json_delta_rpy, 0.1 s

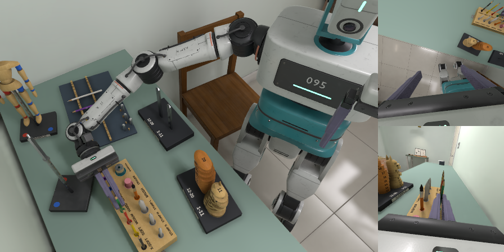R 589 -349 89, 40 88 -26, 91 -41 0, 6. L 349 128 417, 0 0 -100, 0 -100 0, 128. Base. Camera 761 -12 884, -52 -31 -80, -51 86 0

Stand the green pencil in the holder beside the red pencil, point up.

{"right": {"grip": 0.16}}
